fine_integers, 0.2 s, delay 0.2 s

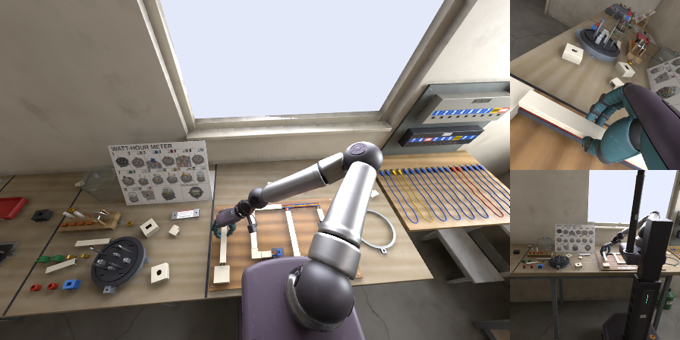R 306 256 912, -20 17 -97, -1 98 17, 18, tips 15 31 125, 24 64 125, 6 64 125, -10 43 56, -22 42 51. Base. Head -4 51. Camera 19 148 1672, 63 -4 -77, -7 -100 0
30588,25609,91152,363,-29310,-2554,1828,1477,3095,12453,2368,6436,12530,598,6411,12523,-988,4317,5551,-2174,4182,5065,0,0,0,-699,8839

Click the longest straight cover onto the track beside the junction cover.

30591,25528,89436,386,-29384,-2671,375,1612,5116,11815,2184,5466,12264,591,5342,12033,-1001,4345,5534,-2135,4182,5062,6,2,0,-699,8839
